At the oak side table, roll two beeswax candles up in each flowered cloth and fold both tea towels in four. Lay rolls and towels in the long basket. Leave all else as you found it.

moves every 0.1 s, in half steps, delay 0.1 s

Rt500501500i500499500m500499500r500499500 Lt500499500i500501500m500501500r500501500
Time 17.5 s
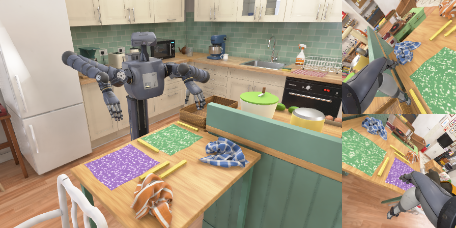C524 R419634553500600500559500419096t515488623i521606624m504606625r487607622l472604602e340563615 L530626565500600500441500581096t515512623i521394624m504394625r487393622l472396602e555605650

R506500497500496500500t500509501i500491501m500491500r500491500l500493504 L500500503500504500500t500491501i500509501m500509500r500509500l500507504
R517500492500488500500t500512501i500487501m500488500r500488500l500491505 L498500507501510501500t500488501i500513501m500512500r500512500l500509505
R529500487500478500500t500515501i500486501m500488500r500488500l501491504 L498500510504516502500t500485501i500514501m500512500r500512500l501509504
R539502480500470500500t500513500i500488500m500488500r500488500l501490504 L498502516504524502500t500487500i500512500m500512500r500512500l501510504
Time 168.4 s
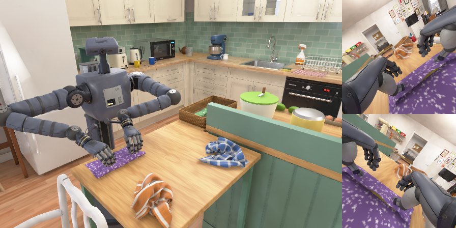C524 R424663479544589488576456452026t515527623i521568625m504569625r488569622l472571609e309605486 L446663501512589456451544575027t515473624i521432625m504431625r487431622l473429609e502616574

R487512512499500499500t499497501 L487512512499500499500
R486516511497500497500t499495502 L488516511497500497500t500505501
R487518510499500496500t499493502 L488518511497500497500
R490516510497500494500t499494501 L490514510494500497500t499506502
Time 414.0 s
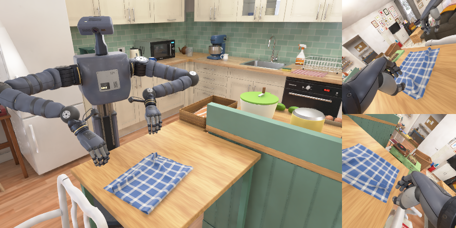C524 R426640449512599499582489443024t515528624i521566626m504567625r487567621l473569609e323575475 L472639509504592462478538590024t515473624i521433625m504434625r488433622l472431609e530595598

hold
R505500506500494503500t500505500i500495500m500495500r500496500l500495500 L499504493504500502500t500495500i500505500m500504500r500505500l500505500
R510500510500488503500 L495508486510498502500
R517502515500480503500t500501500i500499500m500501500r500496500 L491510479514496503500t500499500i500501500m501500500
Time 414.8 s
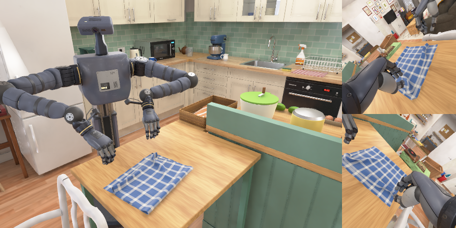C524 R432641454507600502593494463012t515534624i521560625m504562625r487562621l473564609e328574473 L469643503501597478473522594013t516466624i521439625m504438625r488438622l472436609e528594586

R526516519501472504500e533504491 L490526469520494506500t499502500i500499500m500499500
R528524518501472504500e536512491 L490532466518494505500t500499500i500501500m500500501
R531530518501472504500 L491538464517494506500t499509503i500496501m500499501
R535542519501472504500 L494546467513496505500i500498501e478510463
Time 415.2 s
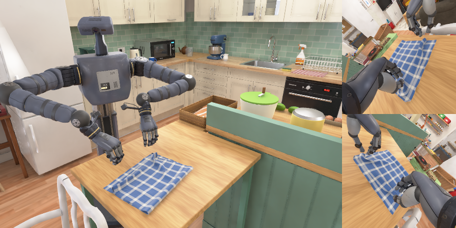C524 R439647459503600504599498486014t515532624i521561626m504561625r487562621l473564609e338575471 L466651495496600494467505594008t515463623i521441624m504439625r488438622l472436609e522596573

R538552520501476504500 L498548472510498502500
R538558517500484503500 L501548477504498502500
R535562514500490503500 L502550482
R527560508 L502548487500500500500
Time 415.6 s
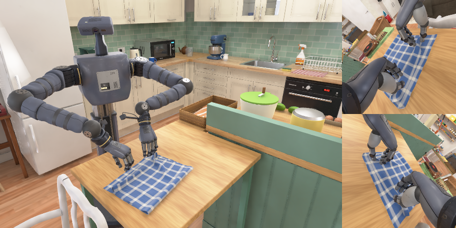C524 R447660462499600505600501500014t515532624i521561626m504561625r487562621l472564609e350584469 L466662490495600498465500594014t515467624i521439625m504439625r488438622l472436609e518600569

R517554501 L504542493
R504542493 L506530503
R495526486e504510502 L508518512
R491510484e496504501 L509506516
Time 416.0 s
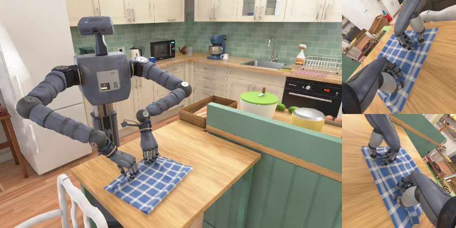C524 R449669461499600505600501501014t515532624i521561626m504561625r487562621l473564609e353589470 L467669489495600499466499594014t515467624i521439625m504439625r488438622l472436609e517603569

R489502486e490504501 L511502517
R484500480e487504501 L512500522
R480500473 L516500526
R478500468 L519500529
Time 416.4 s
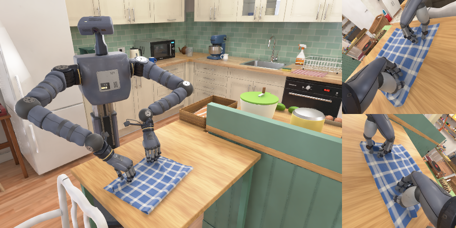C524 R445669456499600505600501501014t515532624i521561626m504561625r487562621l472564609e351590470 L470669494495600498465500594014t515467624i521439625m504439625r488438622l472436609e520603574

R478500471 L519500529
R478500471 L519498529e516492529
R480498470 L517500530e516490529
R477498470 L517500530e515490530
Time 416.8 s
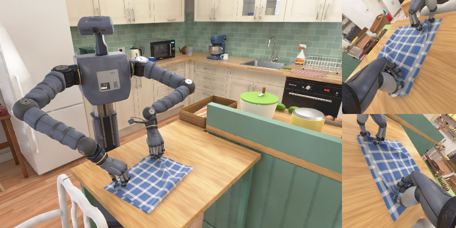C524 R441669450499600505600501501014t515532624i521561626m504561625r487562621l473564609e348592470 L474669500495600498466500594014t515467624i521439625m504439625r488438622l472436609e523602580

R478500471 L517500530
R477500472 L517500530
R477500472 L517500530
R477498470 L517498530
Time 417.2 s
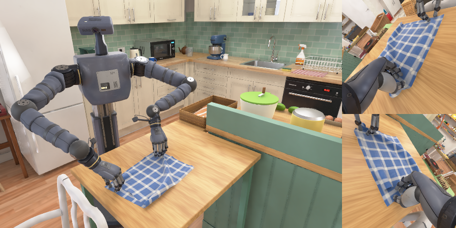C524 R435669443499600505600501501014t515532624i521561626m504561625r487562621l473564609e345593471 L478669507495600498466500594014t515467624i521439625m504439625r488438622l472436609e527600588

R478500471 L516498529
R478498471 L516496529
R478496471 L516490526
R482484475 L514480520
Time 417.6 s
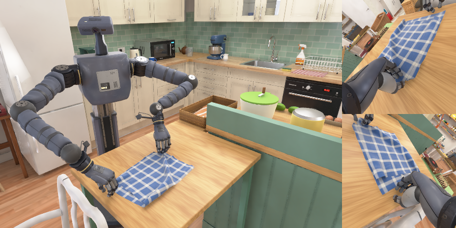C524 R431669437499600505600501501014t515532624i521561626m504561625r487562621l473564609e344594471 L482669513495600499466500594014t515467624i521439625m504439625r488438622l472436609e528599594

R486474483e490480498 L510472513
R493466490 L505468506
R499464499 L503466500e506476500
R501462504 L503466497
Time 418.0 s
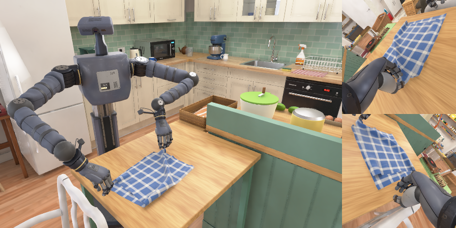C524 R428663434499600505600501501014t515532624i521561626m504561625r487562621l473564609e343591471 L484662515495600498466500594014t515467624i521439625m504439625r488438622l472436609e530596598

R498464504 L503466497
R497466506 L506468497
R500470508 L506474497
R501478507 L503480497
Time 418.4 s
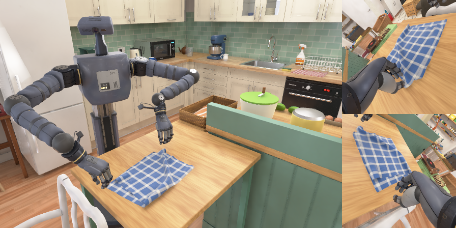C524 R428654436499600505600501500014t515532624i521561626m504561625r487562621l473564609e340587471 L485655515495600499465500594014t515467624i521439625m504439625r488438622l472436609e531591599

R498486504 L503484497
R498492504
hold
R500500500 L499500499
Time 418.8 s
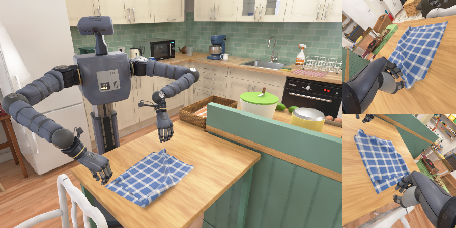C524 R428652436499600505600501500014t515532624i521561626m504561625r487562621l473564609e339586471 L485653514495600499466500594014t515467624i521439625m504439625r488438622l472436609e531590599

hold
R501500501t500496500i500504500m500504500r500504500l500504500 L500500500
R505500509500506500500t500489500i500511500m500511500r500511500l500510500
R509500519500514500500l500510500
